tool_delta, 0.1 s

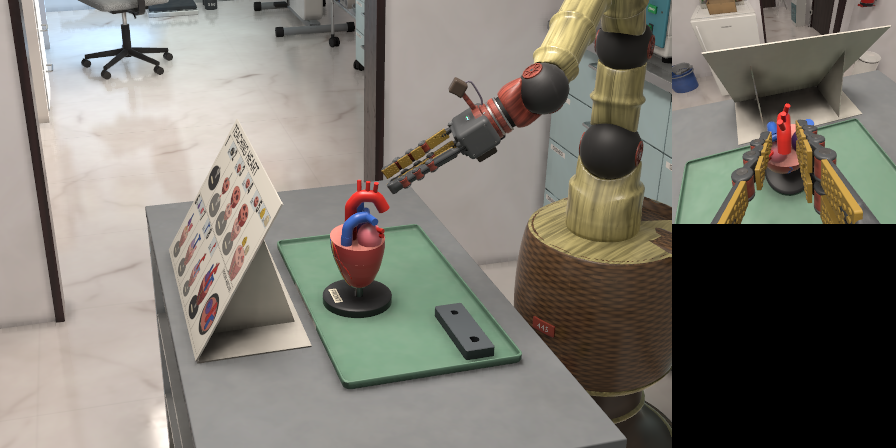R 101 626 1523, -83 56 0, 0 -1 100, 29. Base. Camera 870, 0 42 91, 100 1 0

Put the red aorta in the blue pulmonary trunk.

R499499452500500500540 B500500500
